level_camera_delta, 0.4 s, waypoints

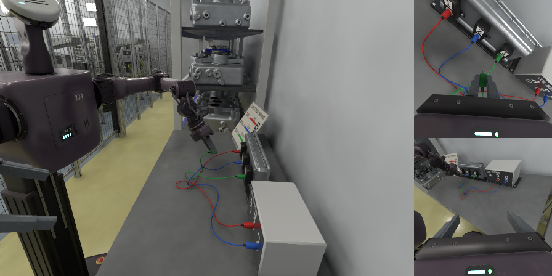R -281 259 317, 60 56 57, 56 21 -80, 110. L 39 421 840, 53 85 -5, 42 -31 -86, 15. Base. Camera 1433, 1 40 92, 100 -3 0

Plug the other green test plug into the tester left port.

R500500499 L517526350513532497485 B500500500
